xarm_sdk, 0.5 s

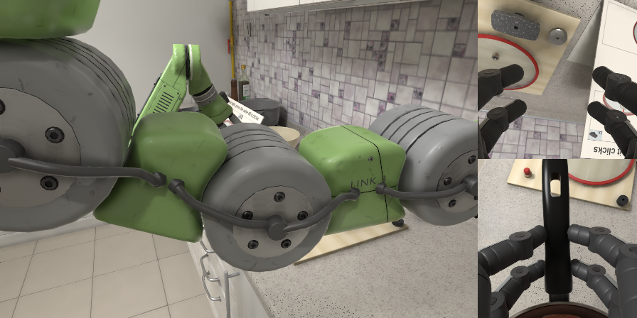R 647 -330 1149, 3 64 -77, 100 -4 1, 14, tips 18 -15 144, 18 15 145, -18 17 146, -18 -16 146. L 550 195 1135, 48 0 -88, 0 100 0, 60, tips 18 38 146, 18 -37 146, -18 -37 146, -18 38 146. Base. Camera 54 -452 1429, 57 72 -39, 77 -64 -3
right.set_servo_cartesian([647.2, -330.0, 1149.2, 179.5, -39.6, 87.9])
right.set_gripper_position(96)
right.move_thumb(18.4, -14.9, 144.4)
right.move_index(18.4, 15.4, 145.4)
right.move_middle(-18.4, 16.7, 146.1)
right.move_ring(-18.4, -16.1, 145.9)
left.set_servo_cartesian([550.3, 194.7, 1135.4, 179.9, 28.9, 179.9])
left.set_gripper_position(402)
left.move_thumb(18.4, 38.1, 146.4)
left.move_index(18.4, -37.5, 146.3)
left.move_middle(-18.4, -37.5, 146.3)
left.move_ring(-18.4, 38.0, 146.2)
base.move(0.0, 0.0, 0.0)

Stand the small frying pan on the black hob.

right.set_servo_cartesian([649.6, -327.3, 1150.0, 179.6, -38.6, 87.9])
right.set_gripper_position(0)
right.move_thumb(18.4, 23.8, 117.7)
right.move_index(18.4, -38.5, 98.0)
right.move_middle(-18.4, -37.9, 97.4)
right.move_ring(-18.4, 37.9, 98.8)
left.set_servo_cartesian([552.0, 197.9, 1133.9, 180.2, 28.8, 180.0])
left.set_gripper_position(406)
left.move_thumb(18.4, 38.0, 146.4)
left.move_index(18.4, -37.5, 146.2)
left.move_middle(-18.4, -37.5, 146.2)
left.move_ring(-18.4, 38.3, 146.2)
base.move(35.7, 61.2, 2.0)
